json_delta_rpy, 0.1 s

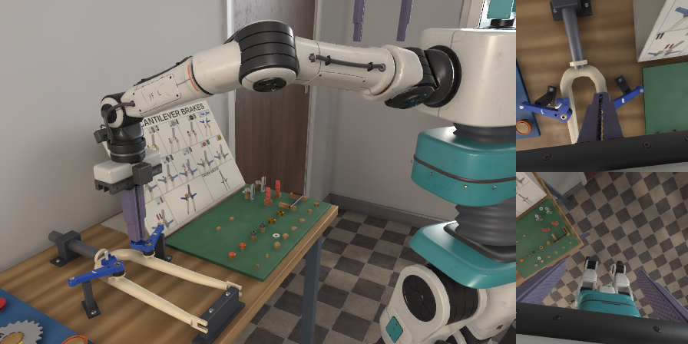R 365 72 470, 0 0 -100, 0 -100 0, 128. L 191 745 95, 0 0 -100, 65 -76 0, 4. Base. Camera -550 754 513, 87 -32 -37, -34 -94 1

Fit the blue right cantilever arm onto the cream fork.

{"left": {"grip": 0.21}}
